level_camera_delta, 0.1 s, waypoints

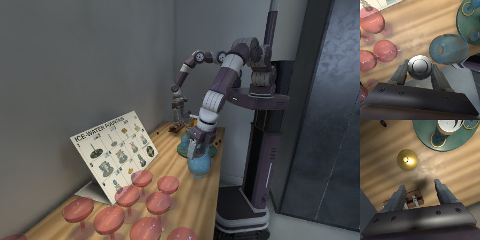R 6 358 1190, 18 98 -12, -57 0 -82, 73. L 71 319 576, -19 96 19, 76 2 65, 57. Base. Camera 507, 0 30 95, 100 -1 0

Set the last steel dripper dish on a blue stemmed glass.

R480508557506489511500 L480481555501526499490 B500500500
